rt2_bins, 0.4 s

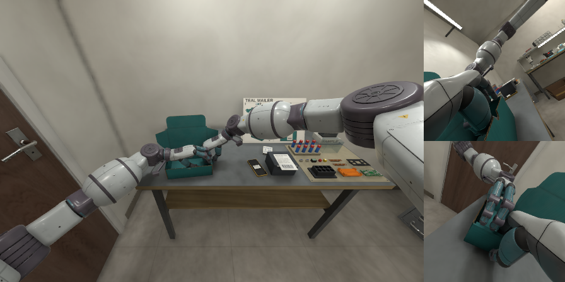R 824 9 26, 1 9 -100, -1 100 9, 6, tips 20 45 152, 29 70 154, 6 74 153. L 761 40 66, 13 -70 -70, -11 69 -72, 49, tips 22 -23 153, 30 -90 154, 6 -94 156. Base. Head 0 34. Camera 237 -1 560, 83 0 -56, 0 -100 0

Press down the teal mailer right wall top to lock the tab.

0 129 127 126 128 128 128 255 129 128 129 128 127 128 128 128 128 128 130 111 140 134 129 166 128 128 128 127 126 128 128 128 127 128 128 128 128 128
